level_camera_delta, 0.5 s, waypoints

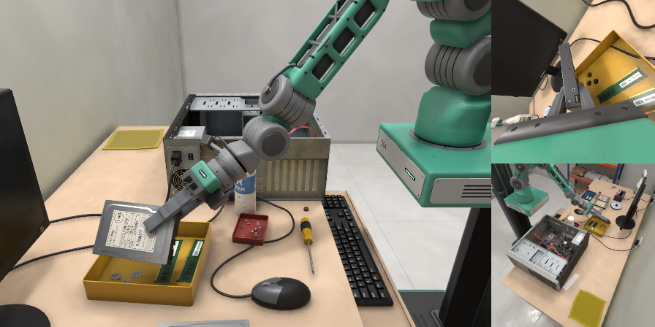R -168 388 557, -78 53 -31, 16 67 73, 26. Camera 497, 0 43 90, 100 1 0

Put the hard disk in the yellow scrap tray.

R498561503500500502474
